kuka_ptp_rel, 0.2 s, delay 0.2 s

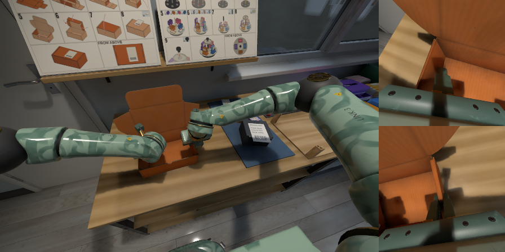R joints 101 32 -111 112 -143 79 64, 509 -119 65, 35 2 -94, 5 -100 -1, 9. L joints 96 16 -113 104 78 -102 -43, 529 85 46, 53 23 -81, 16 -97 -17, 0. Torso joints 254. Base. Head -14 46. Camera 179 -21 529, 68 -17 -72, -25 -97 0

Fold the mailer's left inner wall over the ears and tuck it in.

R: GRIP(7.3)
L: PTP_REL {A1 -0.58, A2 -0.10, A3 -0.17, A4 -0.56, A5 -0.73, A6 0.45, A7 -0.22}
L: GRIP(0.1)
